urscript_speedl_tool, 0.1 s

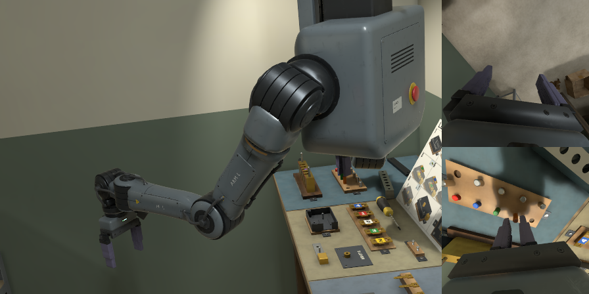R 363 718 1856, 0 100 0, 51 0 -86, 20. L -349 683 1333, 0 100 0, -59 0 -81, 94. Camera 777, -4 29 96, 99 12 0

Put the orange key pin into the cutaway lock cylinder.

speedl(in_tool([-0.002, -0.001, 0.048, 0.00, 0.00, 0.00]), a=5) # right
rq_move(199) # right
speedl(in_tool([0.000, 0.000, 0.000, 0.00, 0.00, 0.00]), a=5) # left
rq_move(0) # left
